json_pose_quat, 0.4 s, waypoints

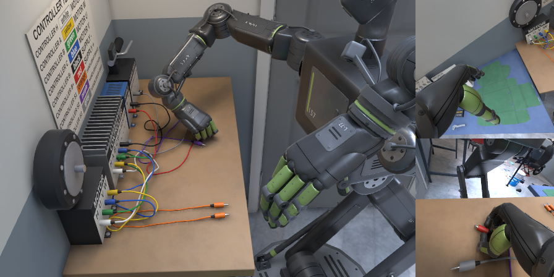R 317 -312 860, -23 -18 -96, -64 77 1, 8, tips 17 30 106, 18 62 108, 6 44 74, -10 41 66, -22 39 59. L 329 333 1232, 0 0 -100, -100 0 0, 96, tips 15 12 123, 21 -106 124, 4 -106 125, -13 -107 122, -28 -104 102. Base. Camera 548 653 1634, -19 -76 -63, -97 26 -2
{"right": {"position": [0.317, -0.312, 0.860], "rotation": [0.141, 0.336, -0.930, 0.047], "gripper": 0.008, "thumb": [0.017, 0.030, 0.106], "index": [0.018, 0.062, 0.108], "middle": [0.006, 0.044, 0.074], "ring": [-0.010, 0.041, 0.066], "little": [-0.022, 0.039, 0.059]}, "left": {"position": [0.329, 0.333, 1.232], "rotation": [0.001, 0.707, -0.707, 0.000], "gripper": 0.096, "thumb": [0.015, 0.012, 0.123], "index": [0.021, -0.106, 0.124], "middle": [0.004, -0.106, 0.125], "ring": [-0.013, -0.107, 0.122], "little": [-0.028, -0.104, 0.102]}, "base": [0.000, 0.000, 0.000]}

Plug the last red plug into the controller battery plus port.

{"right": {"position": [0.317, -0.312, 0.857], "rotation": [0.140, 0.336, -0.930, 0.047], "gripper": 0.001, "thumb": [0.017, 0.034, 0.106], "index": [0.018, 0.056, 0.108], "little": [-0.021, 0.039, 0.058]}, "left": {"rotation": [0.001, 0.707, -0.707, 0.001]}}
